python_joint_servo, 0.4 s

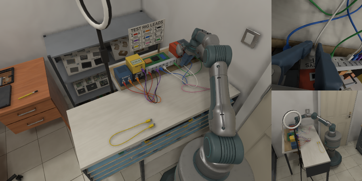R joints 31 53 57 19 72 -36, 676 -307 45, 14 27 -95, 2 96 28, 14. Torso joints 90. Base. Camera -101 427 873, 63 -27 -73, -45 -89 -6
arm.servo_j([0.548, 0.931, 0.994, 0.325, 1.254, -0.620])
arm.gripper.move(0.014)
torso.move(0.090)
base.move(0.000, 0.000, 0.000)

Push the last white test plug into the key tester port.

arm.servo_j([0.544, 0.940, 0.974, 0.328, 1.245, -0.618])
arm.gripper.move(0.008)
